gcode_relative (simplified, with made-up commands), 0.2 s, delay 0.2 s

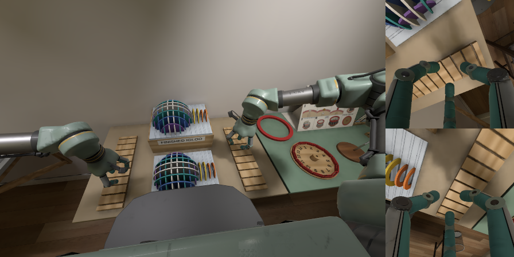R 433 -267 172, 0 0 -100, -7 -100 0, 40, tips 0 -28 146, 24 14 146, -24 14 146. L 340 271 172, 0 -1 -100, -100 0 0, 40, tips 0 28 147, 24 -14 147, -24 -14 147. Base. Camera 103 -9 684, 65 -8 -75, -11 -99 0

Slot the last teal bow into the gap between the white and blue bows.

M2
